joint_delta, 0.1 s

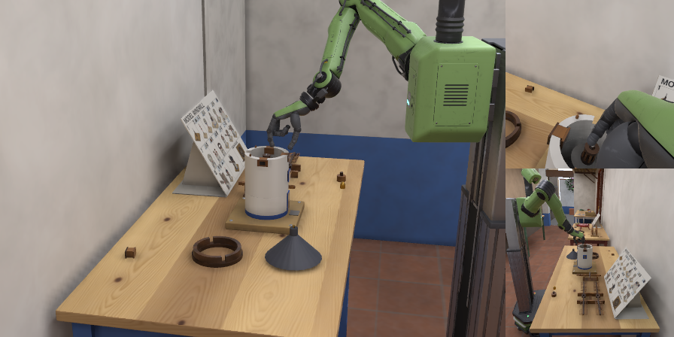R joints -40 124 137 -38 144, 447 -244 1045, 15 29 -95, 98 -19 9, 24, tips 15 20 124, 15 74 125, 7 43 74, -10 40 66. Torso joints 763. Base. Camera 486 1646 1643, 2 -94 -34, -100 -2 0

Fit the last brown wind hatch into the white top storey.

R532406423603440501t500500500i500501500m500500500r500500500 T502 B500500500
